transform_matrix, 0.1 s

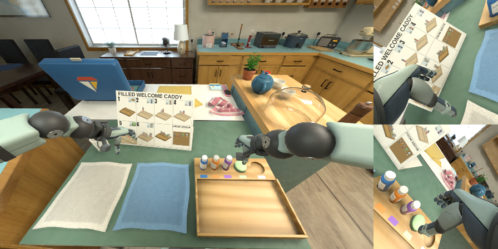R 425 -213 960, 0 -2 -100, 100 2 0, 66, tips 13 0 105, 18 79 106, 4 79 105, -11 79 102. L 487 266 937, -1 -1 -100, -88 48 1, 81, tips 13 10 103, 17 -86 105, 3 -90 105, -11 -90 103. Base. Head 0 42. Camera 137 0 1374, 74 0 -67, 0 -100 0
right matrix: -0.023 1.000 -0.002 0.425 1.000 0.023 -0.016 -0.213 -0.016 -0.002 -1.000 0.960; gripper: 0.066; thumb: 0.013 0.000 0.105; index: 0.018 0.079 0.106; middle: 0.004 0.079 0.105; ring: -0.011 0.079 0.102
left matrix: -0.478 -0.878 -0.013 0.487 -0.878 0.478 -0.006 0.266 0.011 0.009 -1.000 0.937; gripper: 0.081; thumb: 0.013 0.010 0.103; index: 0.017 -0.086 0.105; middle: 0.003 -0.090 0.105; ring: -0.011 -0.090 0.103
base: 0.000 0.000 0.000
head: 0.000 0.734

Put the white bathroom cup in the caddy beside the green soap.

right matrix: -0.024 1.000 -0.002 0.425 1.000 0.024 -0.016 -0.212 -0.016 -0.002 -1.000 0.960
left matrix: -0.400 -0.916 -0.014 0.510 -0.917 0.400 0.001 0.315 0.004 0.013 -1.000 0.935; index: 0.018 -0.089 0.104; middle: 0.003 -0.089 0.105; ring: -0.011 -0.089 0.103
head: 0.002 0.733
